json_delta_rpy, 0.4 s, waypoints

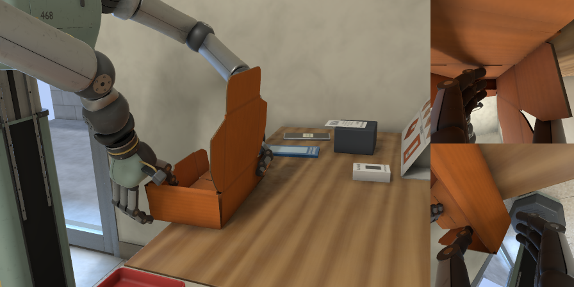R 379 -108 801, 3 45 -89, -35 -83 -43, 78, tips 0 -64 147, 23 32 146, 0 33 146, -23 32 146. L 513 108 800, 20 -81 -55, 98 16 12, 50, tips 0 32 145, 23 -36 146, 0 -36 146, -23 -36 146. Base. Camera 792 -760 1135, -36 89 -28, 93 37 -5

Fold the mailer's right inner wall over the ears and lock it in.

{"right": {"position": {"x": -0.8, "y": 0.2, "z": 10.4}, "rotation": {"roll": -2.2, "pitch": -2.8, "yaw": -8.5}, "grip": 0.48, "thumb": {"thumb_x": 0.0, "thumb_y": 14.3, "thumb_z": -1.6}, "index": {"index_x": 0.0, "index_y": -2.0, "index_z": 1.0}, "middle": {"middle_x": 0.0, "middle_y": -4.2, "middle_z": 0.0}, "ring": {"ring_x": 0.0, "ring_y": -3.1, "ring_z": 0.0}}, "left": {"position": {"x": -4.3, "y": 1.0, "z": -16.4}, "rotation": {"roll": 0.7, "pitch": -0.9, "yaw": 0.2}, "grip": 0.36, "thumb": {"thumb_x": 0.0, "thumb_y": -3.8, "thumb_z": -0.9}, "index": {"index_x": 0.0, "index_y": -7.0, "index_z": 2.4}, "middle": {"middle_x": 0.0, "middle_y": 0.1, "middle_z": 0.4}, "ring": {"ring_x": 0.0, "ring_y": 0.1, "ring_z": 0.4}}}
